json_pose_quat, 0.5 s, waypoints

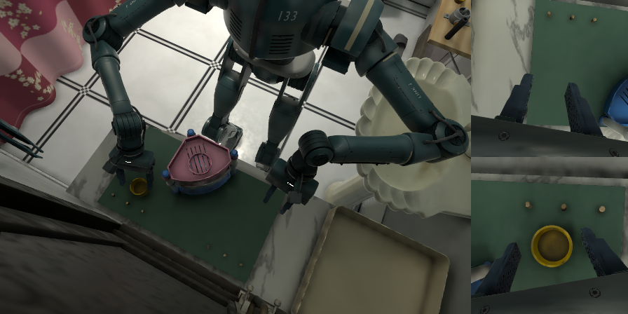R 581 -160 72, 48 14 -87, 29 -96 0, 74. L 471 230 176, 47 -7 -88, -13 -99 0, 40. Base. Camera 655 178 899, -33 -13 -94, -45 89 3
{"right": {"position": [0.581, -0.160, 0.072], "rotation": [0.036, -0.956, -0.143, -0.256], "gripper": 0.074}, "left": {"position": [0.471, 0.230, 0.176], "rotation": [0.019, 0.967, -0.064, 0.247], "gripper": 0.040}, "base": [0.000, 0.000, 0.000]}

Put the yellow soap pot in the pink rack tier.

{"right": {"position": [0.581, -0.161, 0.072], "rotation": [0.036, -0.956, -0.142, -0.256]}, "left": {"position": [0.497, 0.272, 0.155], "rotation": [-0.011, 0.969, 0.045, 0.242]}}
